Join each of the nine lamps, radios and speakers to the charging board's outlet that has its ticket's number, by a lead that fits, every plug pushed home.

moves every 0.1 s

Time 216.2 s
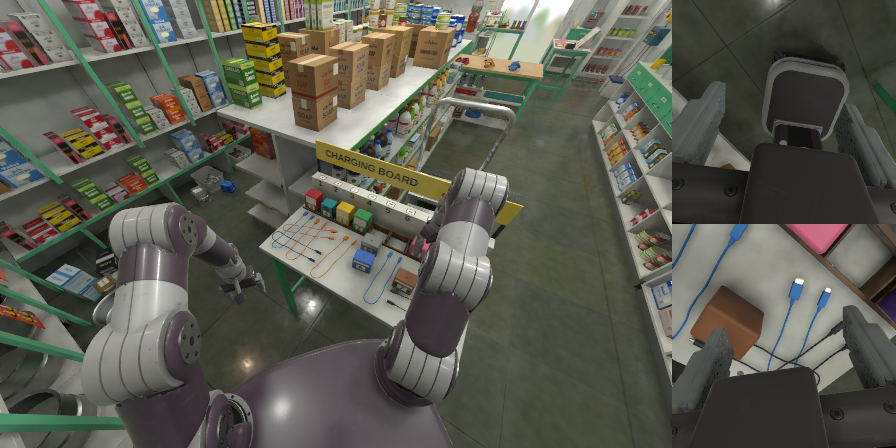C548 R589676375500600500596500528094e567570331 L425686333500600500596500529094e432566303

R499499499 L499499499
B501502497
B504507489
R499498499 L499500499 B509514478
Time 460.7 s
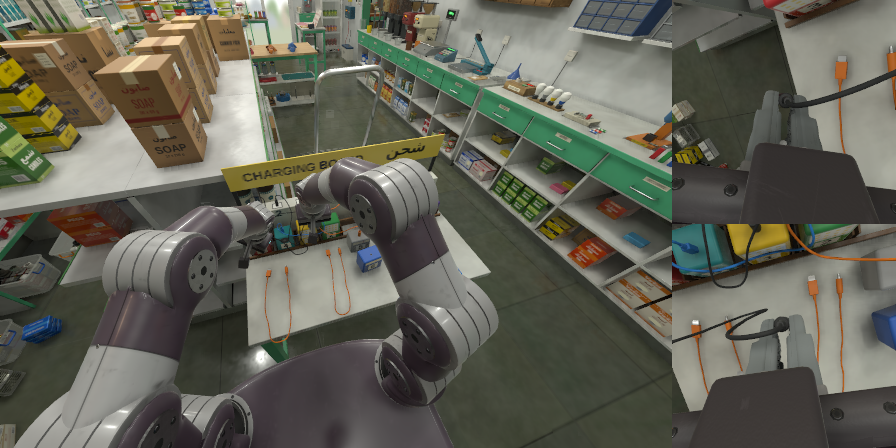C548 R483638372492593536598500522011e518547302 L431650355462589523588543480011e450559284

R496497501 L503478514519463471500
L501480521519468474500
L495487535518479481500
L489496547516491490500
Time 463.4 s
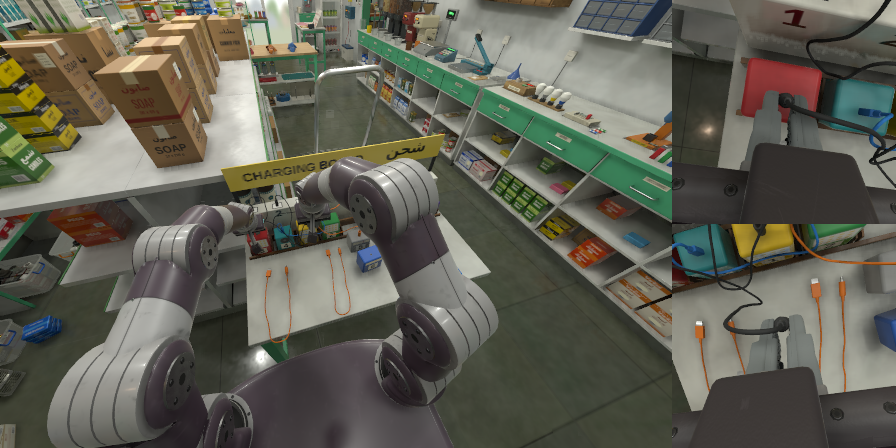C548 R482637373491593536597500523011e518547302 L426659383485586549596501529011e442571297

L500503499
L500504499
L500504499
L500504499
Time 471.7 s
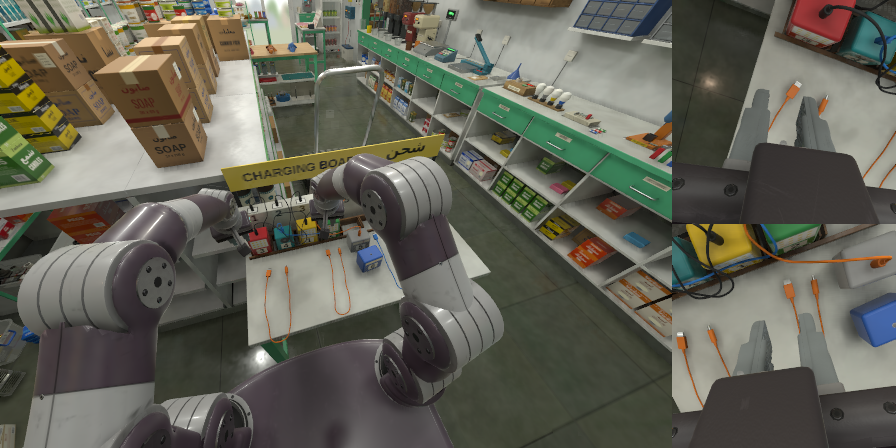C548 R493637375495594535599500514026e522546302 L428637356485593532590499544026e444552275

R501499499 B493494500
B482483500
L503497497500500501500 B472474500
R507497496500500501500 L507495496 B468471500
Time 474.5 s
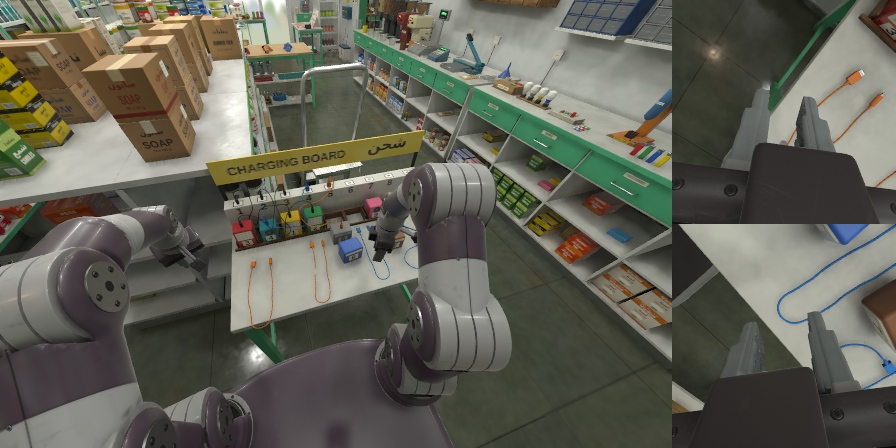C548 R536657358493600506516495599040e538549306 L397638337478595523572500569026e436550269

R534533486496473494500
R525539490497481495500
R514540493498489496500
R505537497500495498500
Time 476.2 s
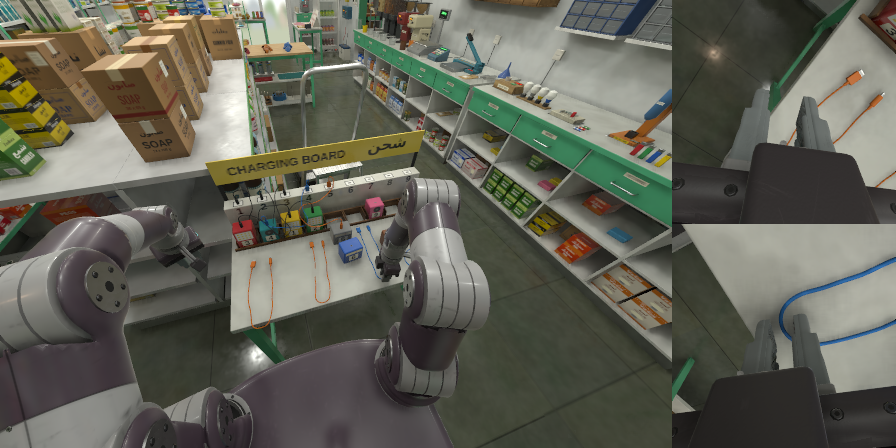C548 R547691354500600500494500600018e543570325 L397638337478595523572500569026e436550269

hold
hold
hold
R500500499
R500502499
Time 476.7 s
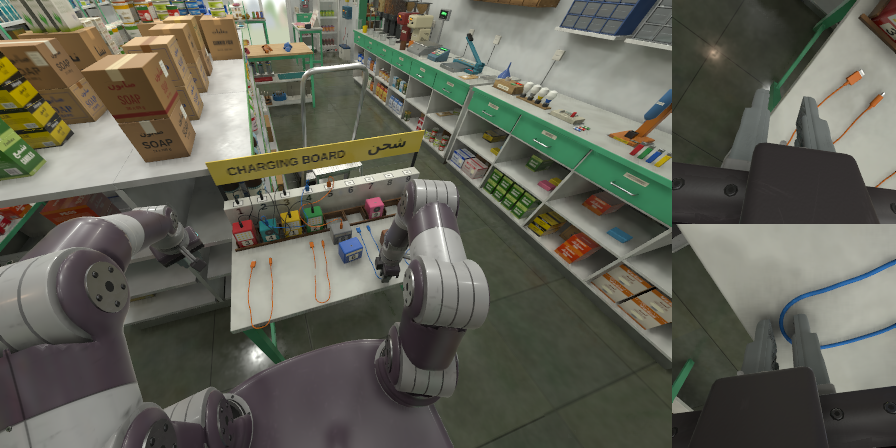C548 R547692354500600500494500600018e543571325 L397638337478595523572500569026e436550269

R500503499
R500502500
R500502499
R500503499
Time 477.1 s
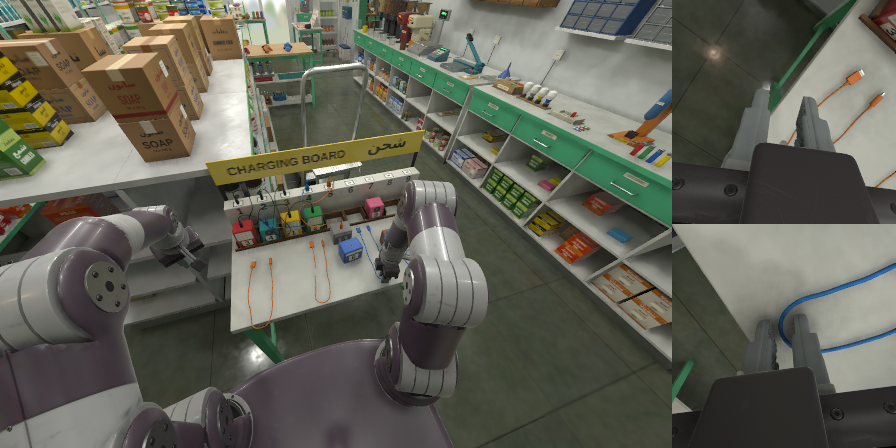C548 R547693354500600500494500600018e543572326 L397638337478595523572500569026e436550269

R500503499
R500499499
hold
hold
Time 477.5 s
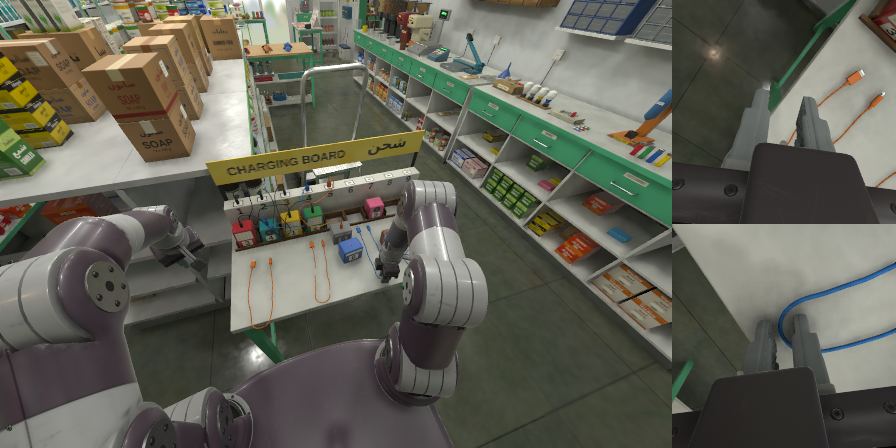C548 R547693354500600500494500600018e543572326 L397638337478595523572500569026e436550269

hold
hold
hold
R500499499500500500482
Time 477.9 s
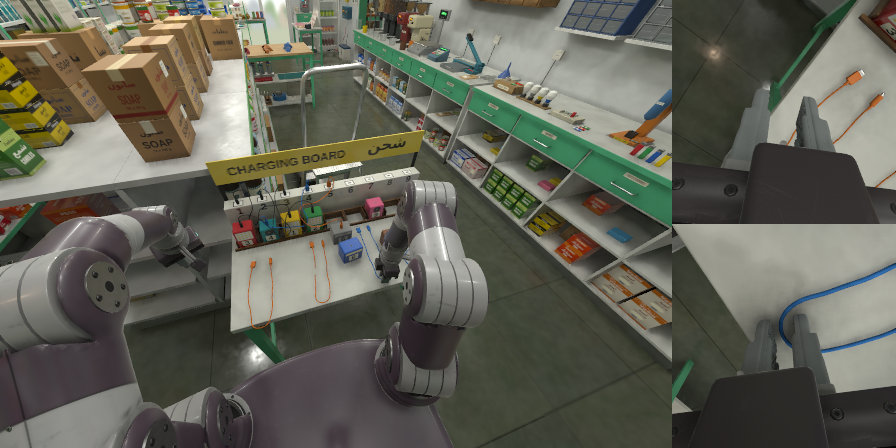C548 R547693354500600500494500600015e543572326 L397638337478595523572500569026e436550269

hold
hold
hold
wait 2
R500491499
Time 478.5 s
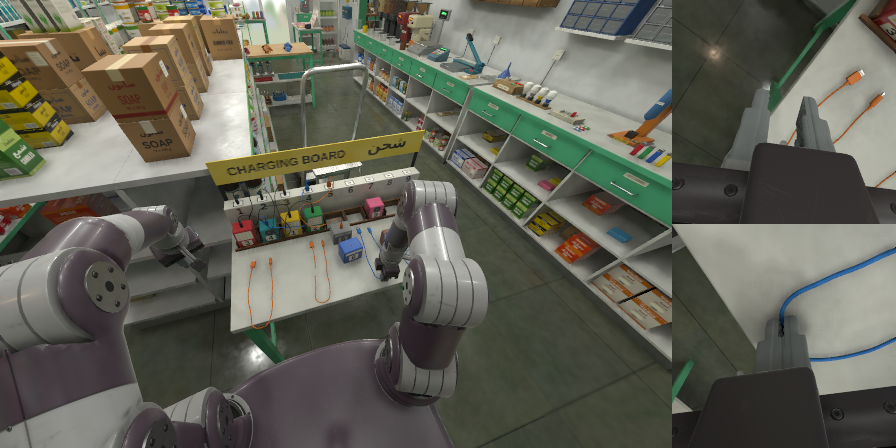C548 R547693354500600500494500600003e543572326 L397638337478595523572500569026e436550269

R500480500
R499464506503499500500
R497451512506497501500
R495441523510495502500
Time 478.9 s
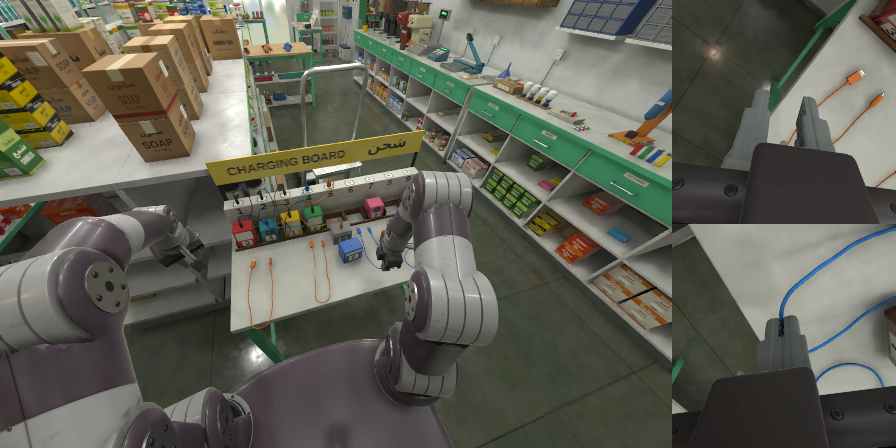C548 R546676358499600507492493599003e542561318 L397638337478595523572500569026e436550269

R493436533514494503500
R492434540517493504500
R492434541519492505500
R492436539519492504500
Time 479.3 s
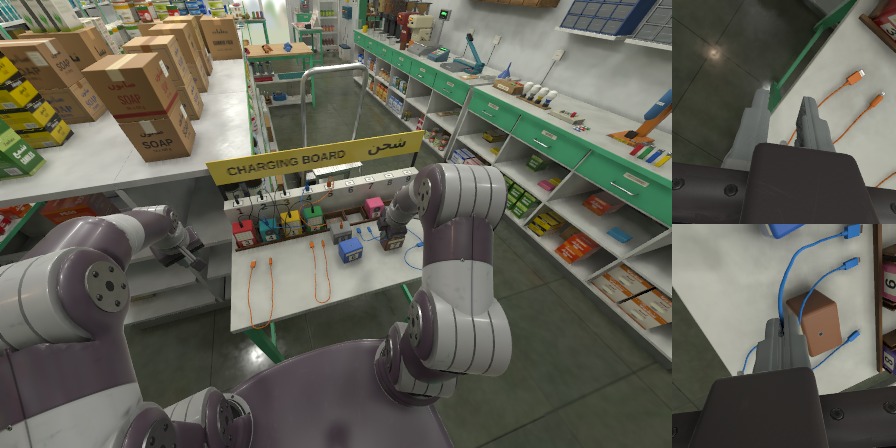C548 R543648375492595532483467593003e541549305 L397638337478595523572500569026e436550269

R493442533517493503500
R495458521512495503500
R498472511509497502500
R500483504506498501500
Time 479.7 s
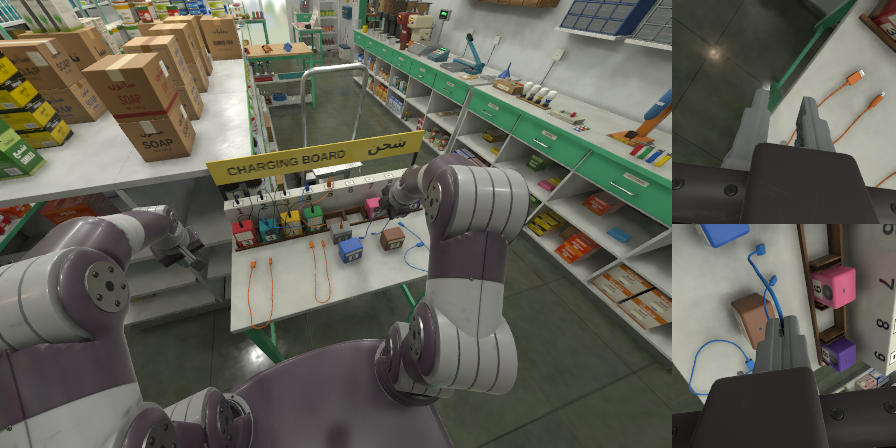C548 R541632383487588546478452585003e541545298 L397638337478595523572500569026e436550269

R500487501504498501500
R500489500504499501500
R500489499504499500500e500494494 Le500501500
R500490498503499500500e500494494
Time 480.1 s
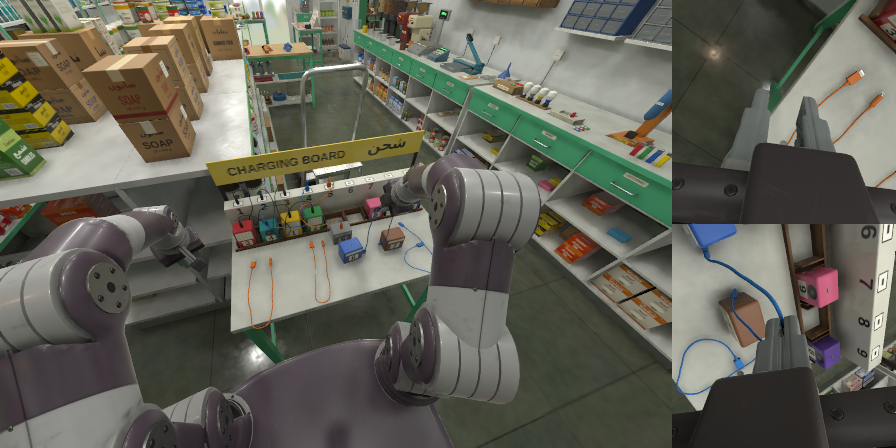C548 R541627383485585551476447581003e541544295 L397639337478595523572500569026e436551269

R500489498503499501500e500494494 Le500502500
R500485499505499501500e500494491 Le500503499
R500478500507499501500
R500467499510500503500
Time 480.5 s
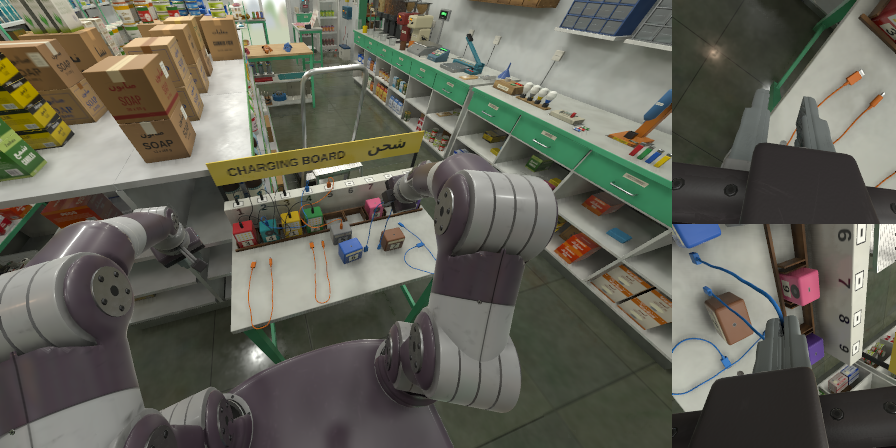C548 R541622383483581556476441577003e541542291 L397639337478595523572500569026e436552269

R500457499512500504500
R500451499514500504500
R500449499515500504500 Le499496502
R501449499515500505500
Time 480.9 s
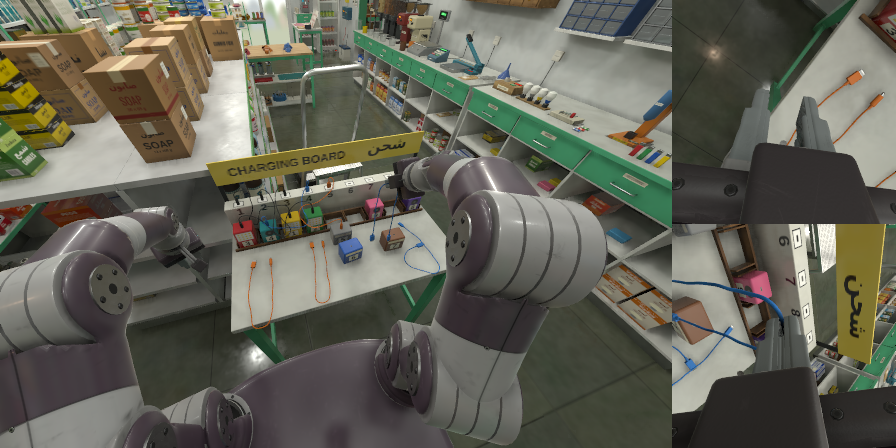C548 R541599383479565573481424562003e539539279 L397639338478595523572500569026e436551269

R500449500514500505500
R500456500513500504500
R500464499511500503500
R500477499507500502500
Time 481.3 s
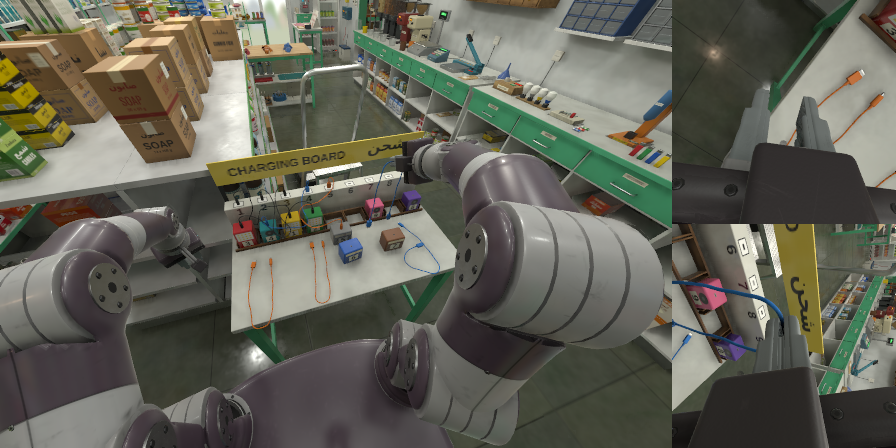C548 R541582383476550583485413548003e538536271 L397639337478595523572500569026e436551269

R500488500
R500495500
hold
R500499499501500500500
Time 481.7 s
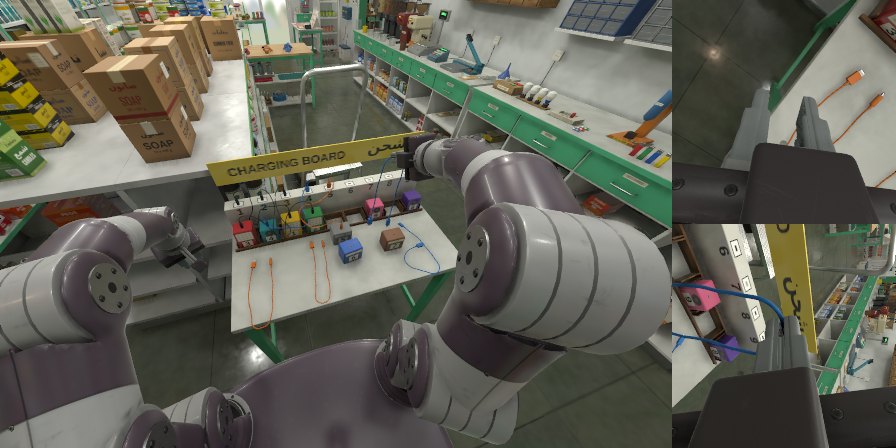C548 R541580383475549584486413547003e537535270 L397639337478595523572500569026e436551269

hold
hold
hold
hold
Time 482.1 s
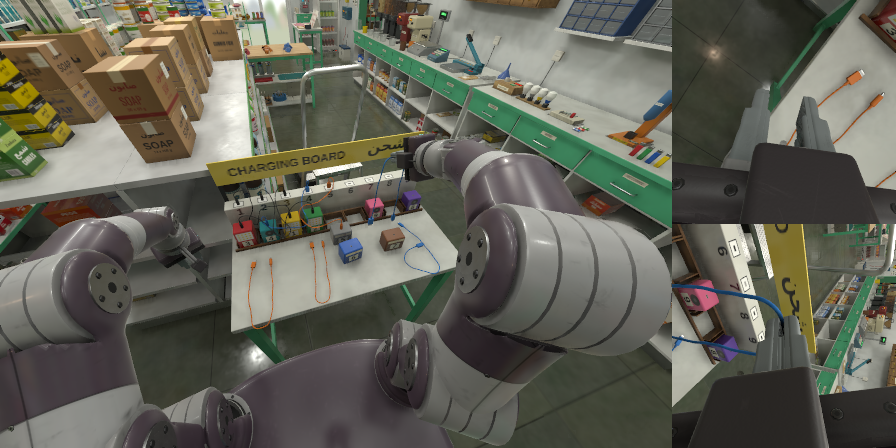C548 R541580383475548584486412546003e537535270 L397639337478595523572500569026e436551269

R500500499
hold
hold
hold
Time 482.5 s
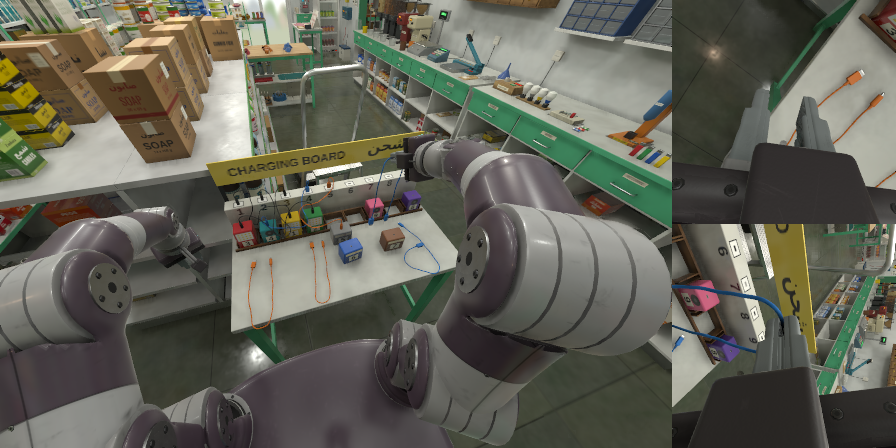C548 R541580383475548584486412546003e537535270 L397639337478595523572500569026e436551269

hold
hold
hold
hold
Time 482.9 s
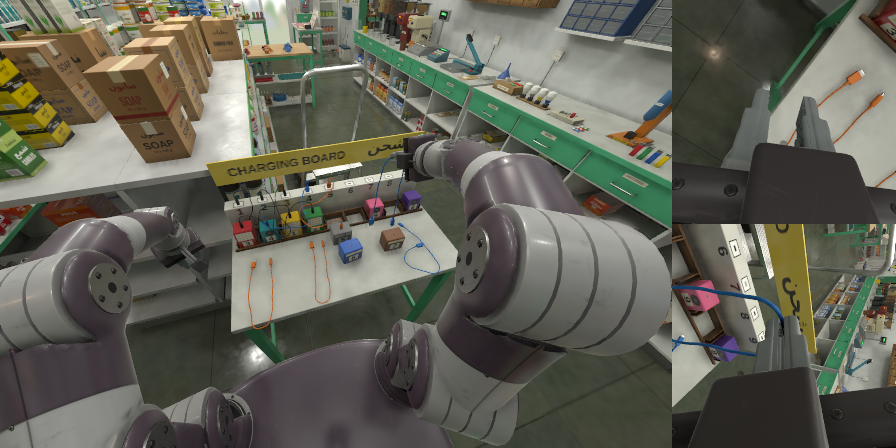C548 R541580383475548584486412546003e537535270 L397639337478595523572500569026e436551269

hold
hold
hold
R499500500
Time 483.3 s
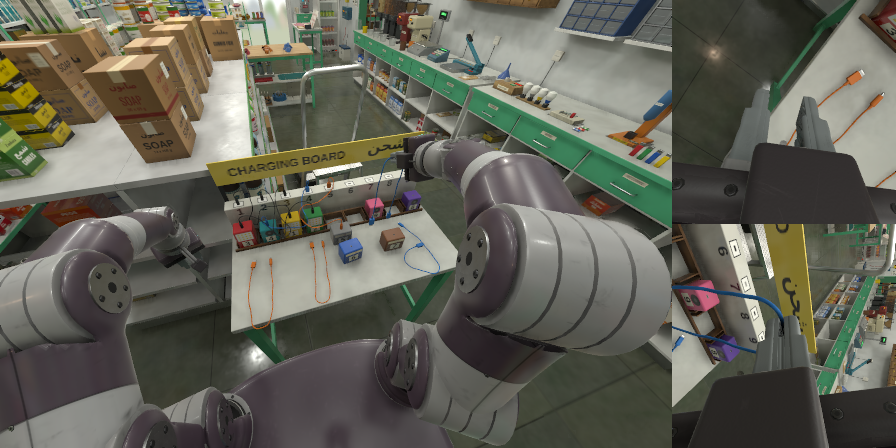C548 R541580383475548584486412546003e537535270 L397639337478595523572500569026e436551269

R496500501500499500500
R491500502
R486500503500499500500
R480500504500498500500
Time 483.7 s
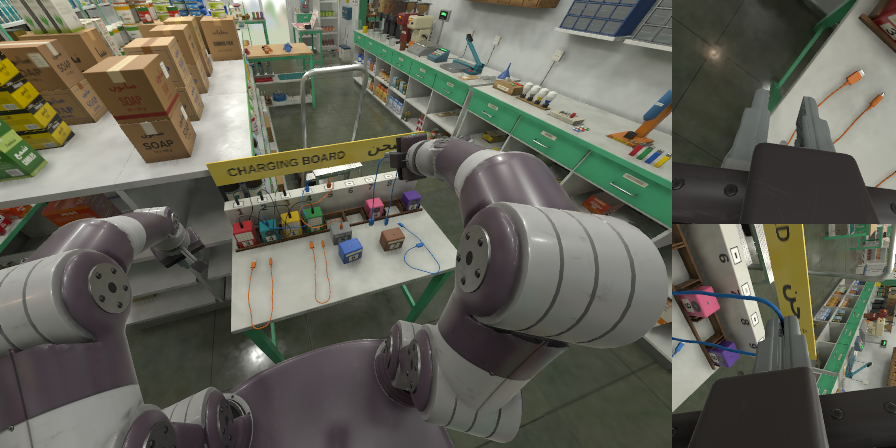C548 R536581385474549584485413546003e537535271 L397639337478595523572500569026e436551269

R475499506500497500500
R470500507500497501500
R466500507500497501500
R462500507500497500500
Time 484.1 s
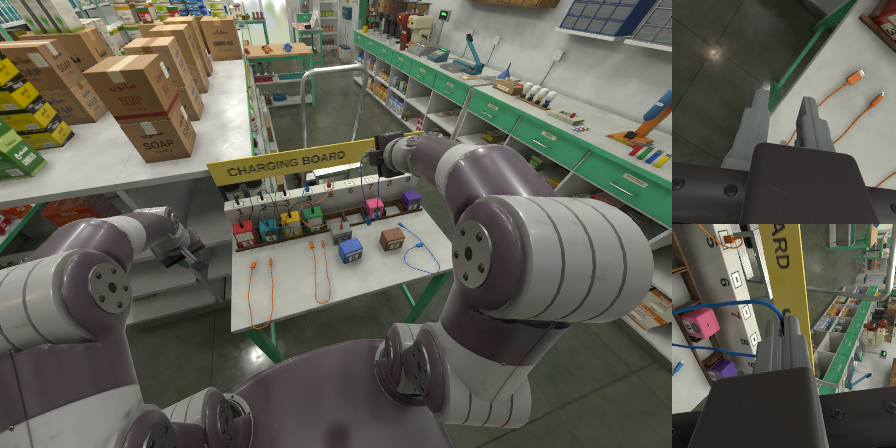C548 R522582388471549582483413546003e538535273 L397639337478595523572500569026e436551269

R459499507500496500500
R457500506500496500500
R458500505500496500500
R458500504500496501500
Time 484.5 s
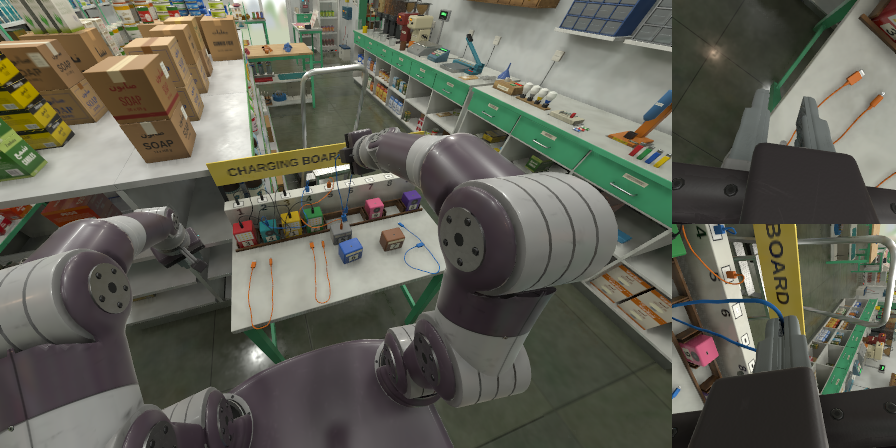C548 R505582391467550580480413546003e537534279 L397639337478595523572500569026e436551269

R458499503500495501500
R459499502500496500500
R459499501500496500500
R459499499500496501500
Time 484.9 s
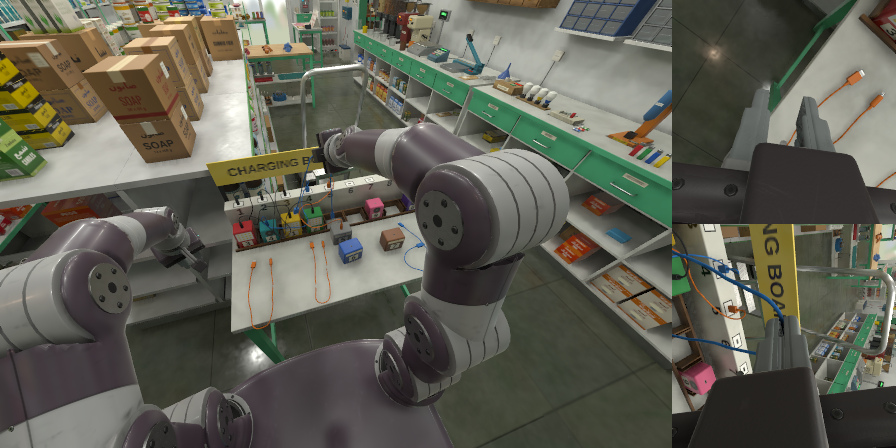C548 R489583393463550578478414545003e533534285 L397639337478595523572500569026e436551269

R460499498500496501500
R460499496500496500500
R460499495500496500500
R462499494500496500500
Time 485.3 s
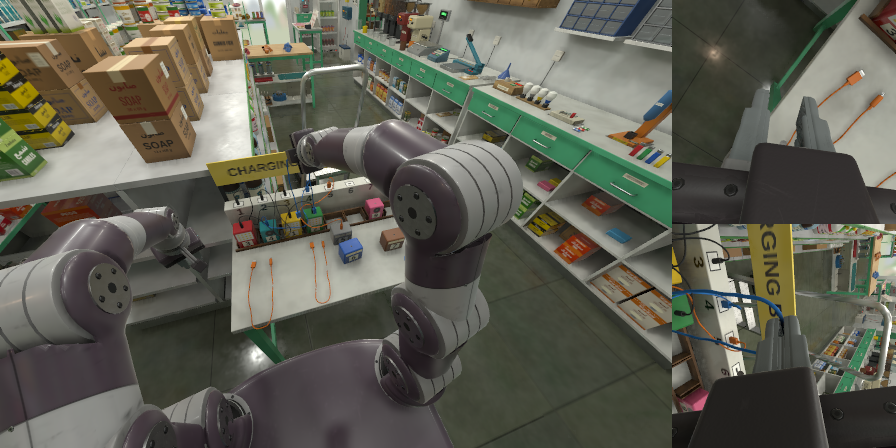C548 R470584392458551575475414544003e528535290 L397639337478595523572500569026e436551269

R465500494500497500500
R470501493500497500500
R475500493500497501500
R481500494
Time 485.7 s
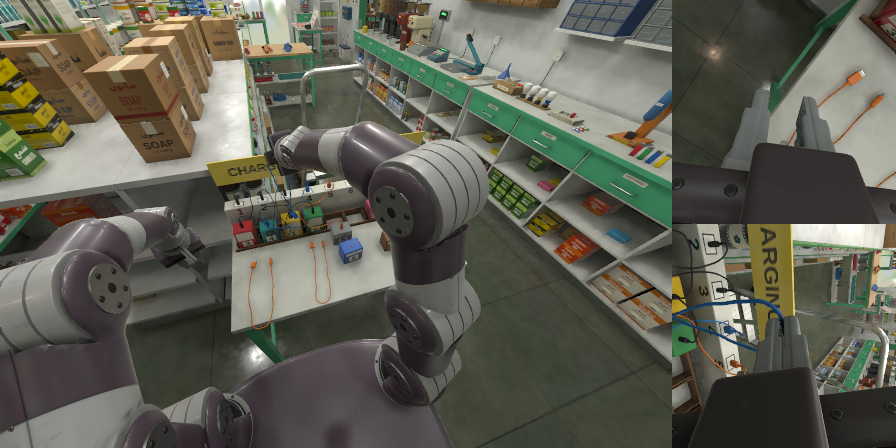C548 R458584390455551574474414544003e523536292 L397639337478595523572500569026e436551269

R485500495500498500500
R489501496
R493503497499500500500
R497510498497501499500
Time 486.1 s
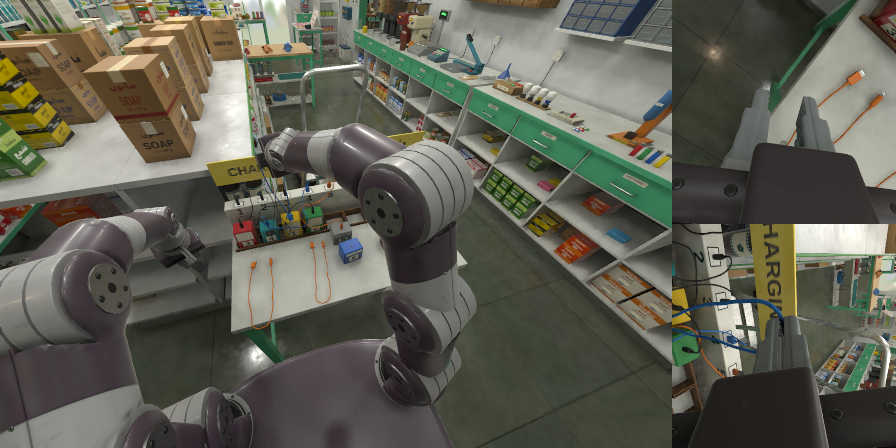C548 R454585389455552573473414544003e521537294 L397639337478595523572500569026e436551269

R500518498495501497500
R501528498492502496500
R501537497490504495500
R502542497488505494500
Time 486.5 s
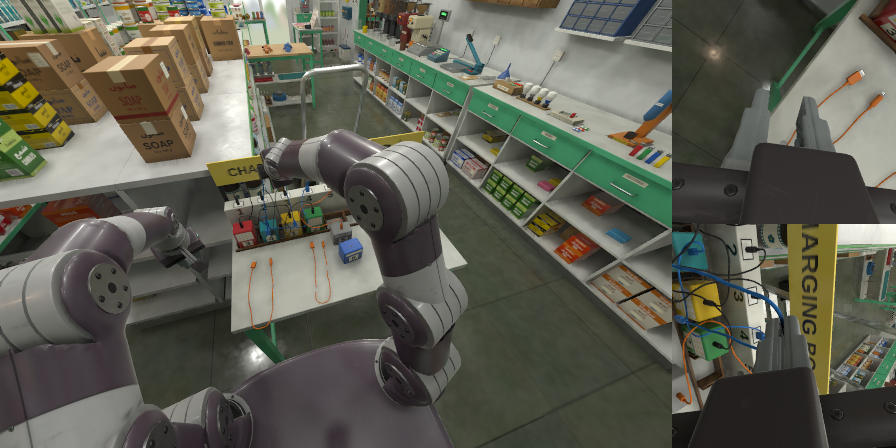C548 R453597388460562568470422554003e517539297 L397639337478595523572500569026e436551269

R502542496488505494500
R502542496488504494500
R502543496488504494500
R502541496488504494500
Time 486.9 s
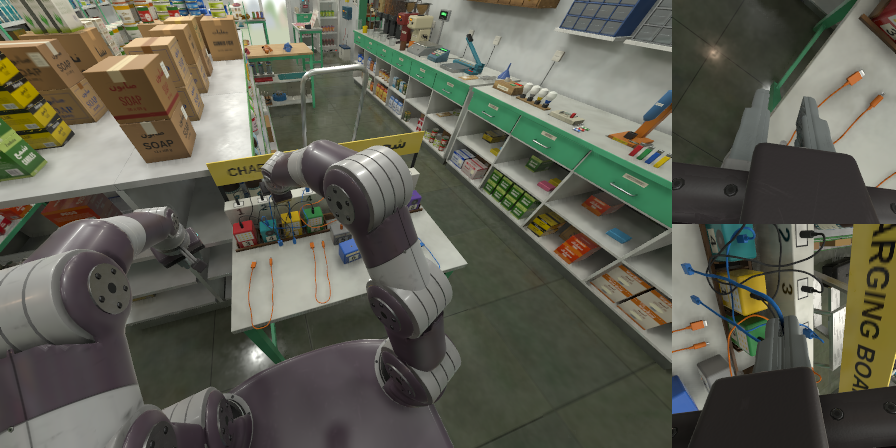C548 R454618387473578556468438571003e511544304 L397639337478595523572500569026e436551269

R502537496489504494500
R502529493492504495500
R504522487494503497500
R507514479495503498500
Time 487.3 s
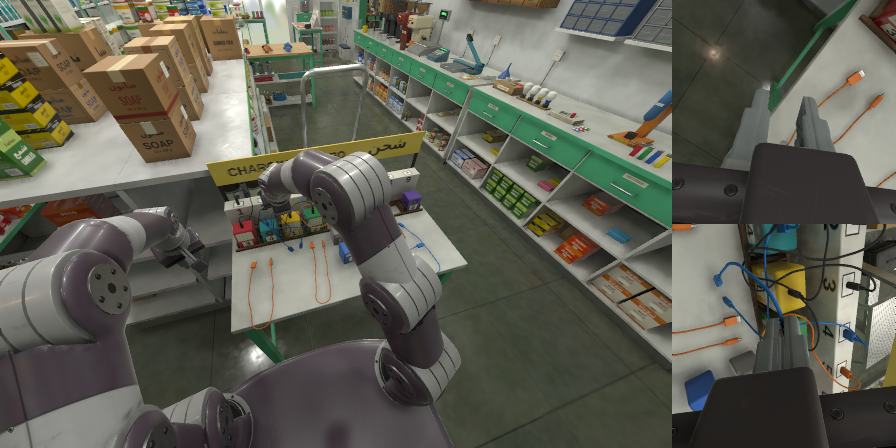C548 R455631383481586547468449580003e506549308 L398639337478595523572500569026e436551269

R510510472496504499500
R511509468497504499500
R510509468497504499500
R511513467495504498500
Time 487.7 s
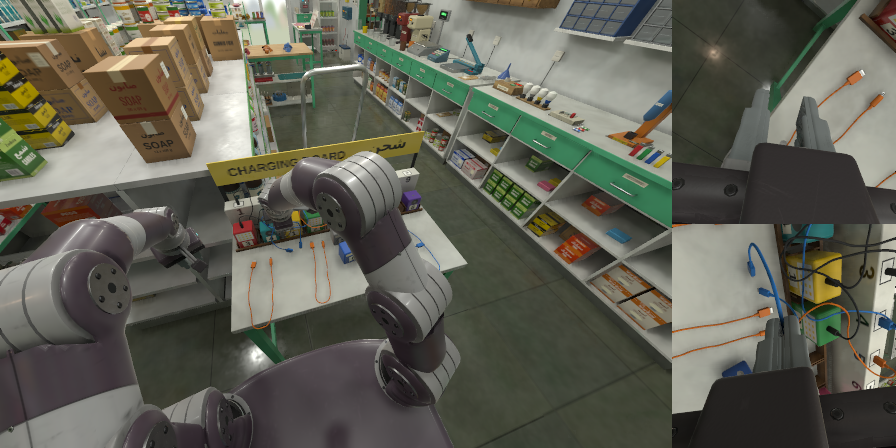C548 R459635370484588544472453584003e508546303 L397639337478595523572500569026e436551269

R511517465494503498500
R511523466493502498500
R511529468492501497500
R511535467490500497500
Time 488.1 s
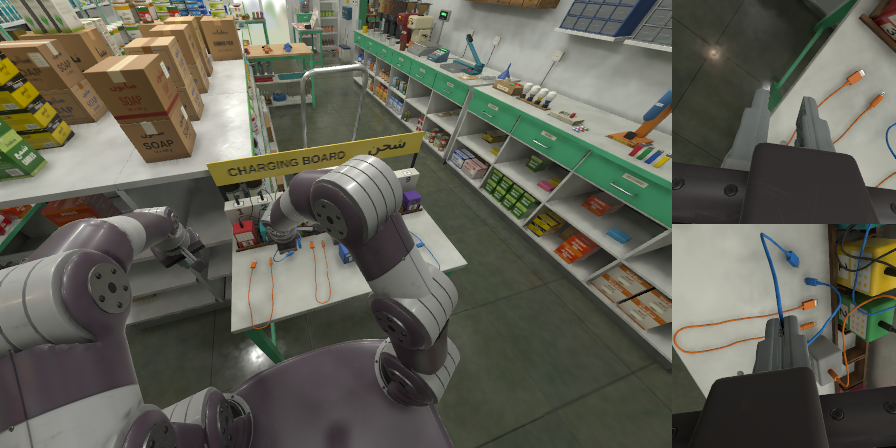C548 R463646356489593535473463589003e507545300 L397639337478595523572500569026e436551269

R511540464489500497500
R512541462489500497500
R513541461489500497500
R513540462489500497500
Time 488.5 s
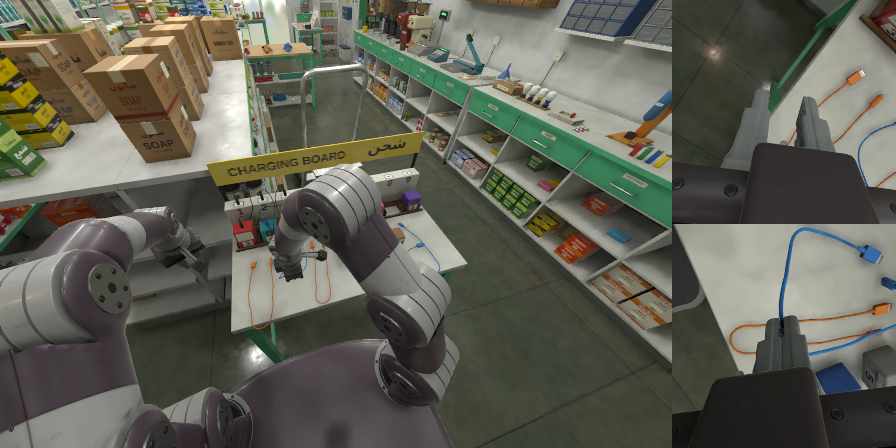C548 R467662342493597522472477593003e502550302 L397639337478595523572500569026e436551269

R512539463489500497500
R512539464490500497500
R511537466490500498500
R510534471492500498500
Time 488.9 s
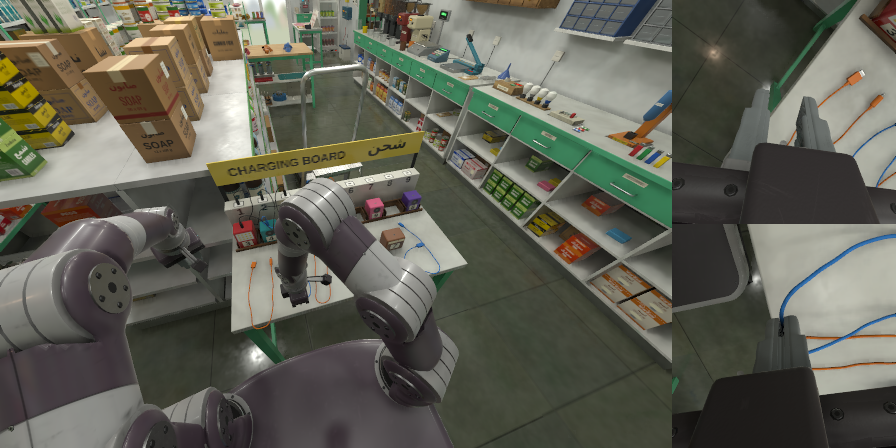C548 R472681326498600505472494596003e495558306 L397639337478595523572500569026e436551269

R508531477494500498500
R505525485496500499500
R503519492497500500500
R502511497
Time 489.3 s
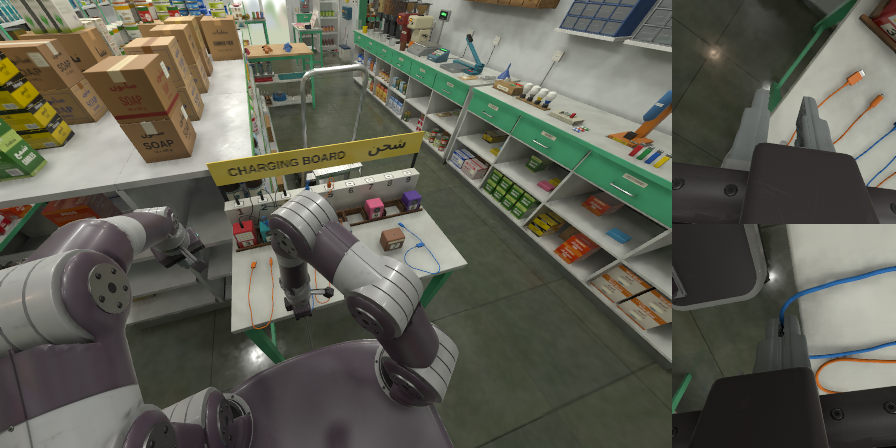C548 R474691320500600500471500596003e489566309 L397639337478595523572500569026e436551269

R501505499500500501521
hold
hold
R500499500
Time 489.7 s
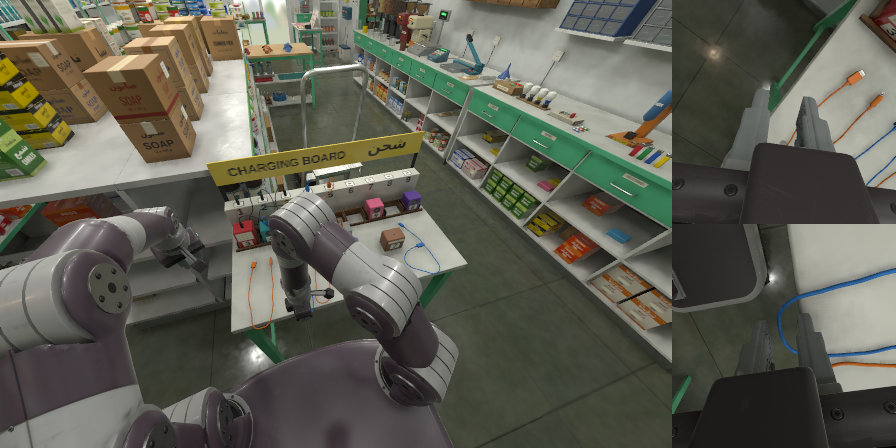C548 R474692320499600500471500596024e488567309 L397639337478595523572500569026e436551269

hold
hold
R501497499
R501488499
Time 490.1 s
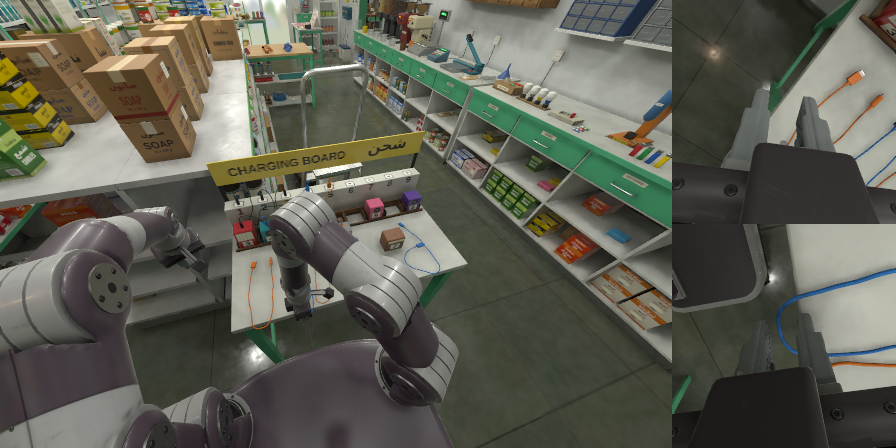C548 R474691320499600500471500596024e488567309 L397639337478595523572500569026e436551269

R501477499
R501466500
R501461499
R501470499
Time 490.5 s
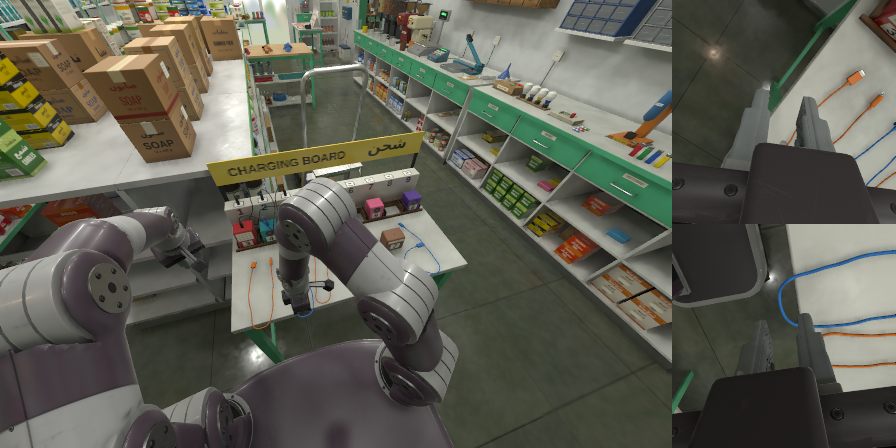C548 R474679320499600500471500596024e495557304 L397639337478595523572500569026e436551269

R501484500
R501494500
hold
hold
hold
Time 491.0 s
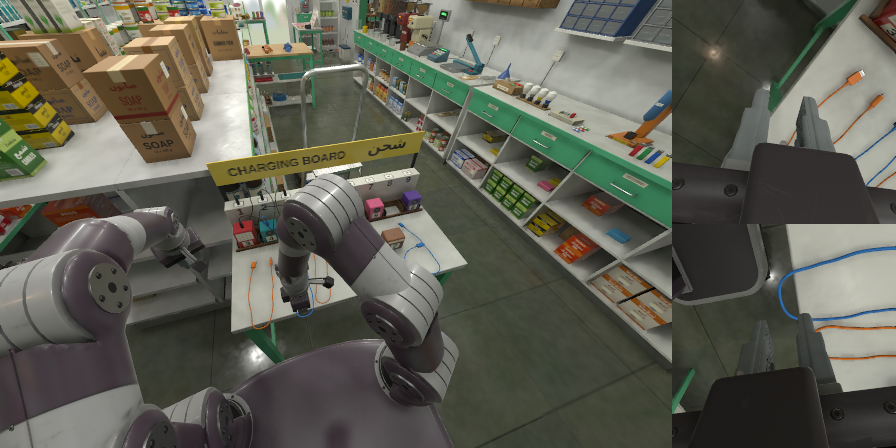C548 R474675320499600500471500596024e497554303 L397639337478595523572500569026e436551269

R504499506501496497526
R508500514501491494500
R516502527503485489500
R524503540506478484500
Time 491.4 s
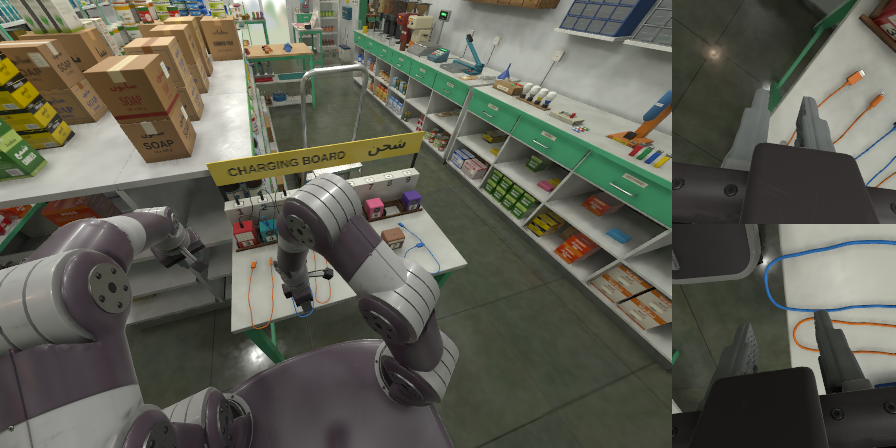C548 R477675326508600502459501591050e496556306 L397639338478595523572500569026e436551269

R528504549509473481500
R529504552512471480500
R525504549515472481500
R518503544517473484500
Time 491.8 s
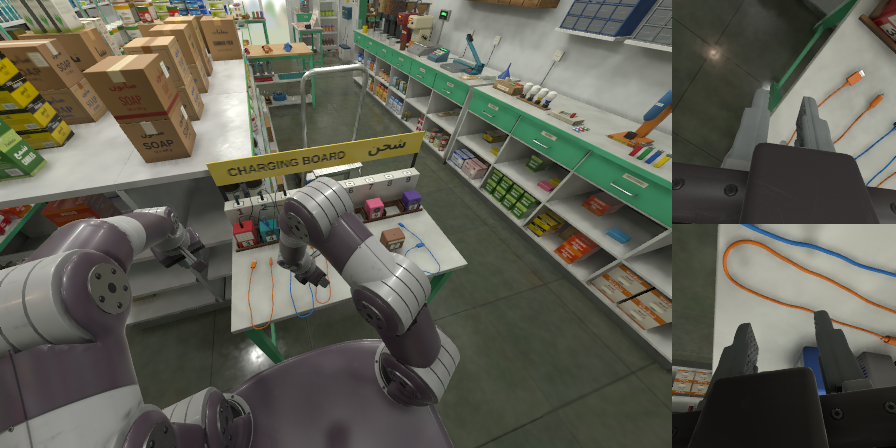C548 R489678348530592524427506568050e494562312 L397639337478595523572500569026e436551269

R510503539518474487500
R504503535518474489500
R496503533518474492500
R489504531518473494500
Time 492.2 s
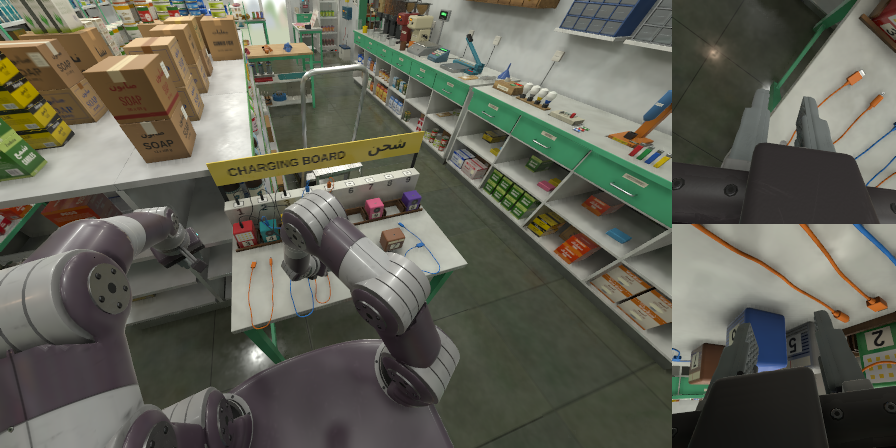C548 R491679362530579553409506542050e492570313 L397639337478595523572500569026e436551269

R480504528518471497500
R471504527518469500500
R463504524516468503500
R460504520513469505500
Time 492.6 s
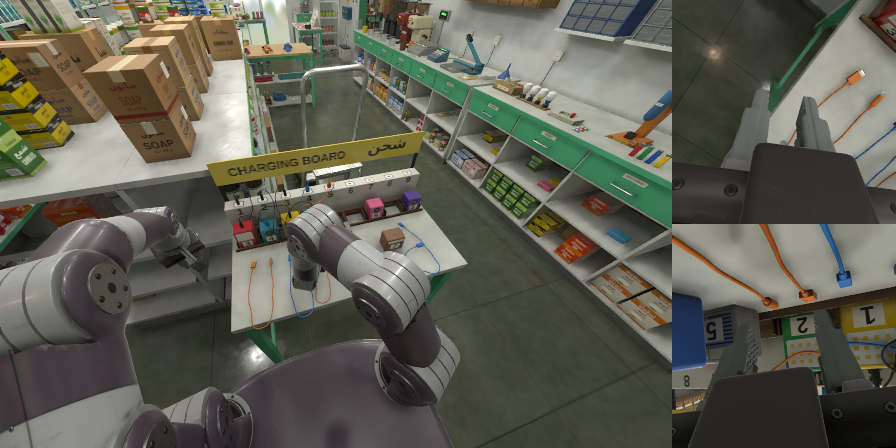C548 R479681376499559581400504497050e492581316 L397639337478595523572500569026e436551269

R465503515510475505500e511522506 Le500499501
R474502510507482504500
R486500504503489503500
hold
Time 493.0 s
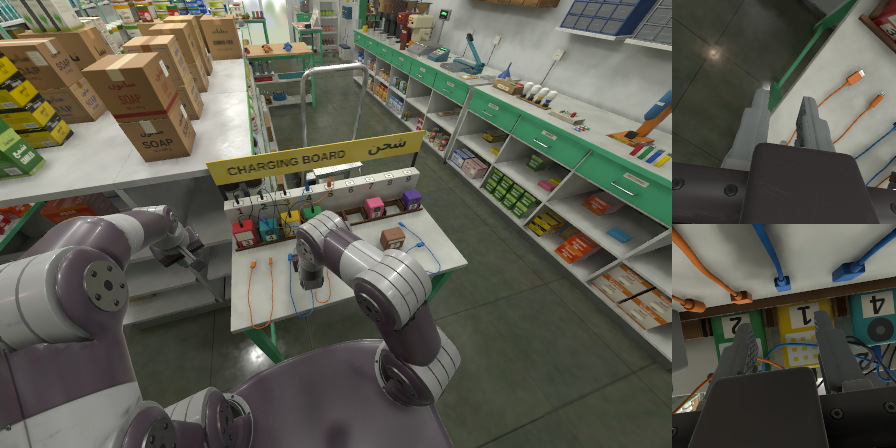C548 R468682381474550583405501470050e495587318 L397638337478595523572500569026e436549269

hold
hold
R499502501501501500474
R499505503
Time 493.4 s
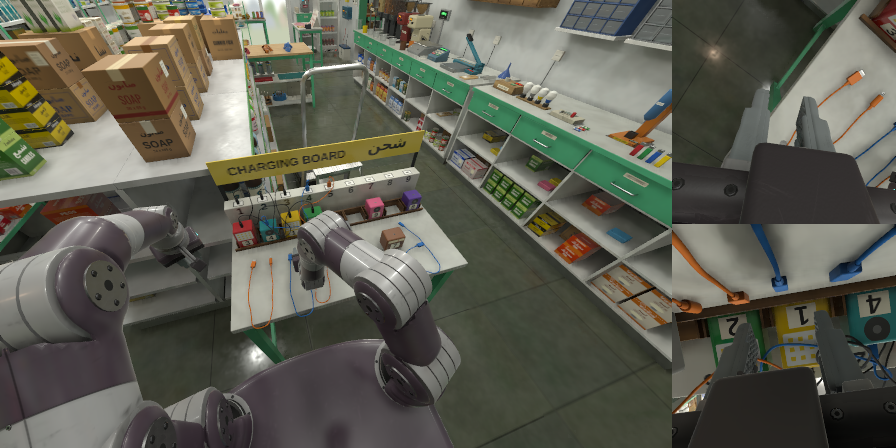C548 R467682381474550583405500469048e495587318 L397638337478595523572500569026e436549269

R498509504500502500500
R498512503500503500500
R499512502
R500510501
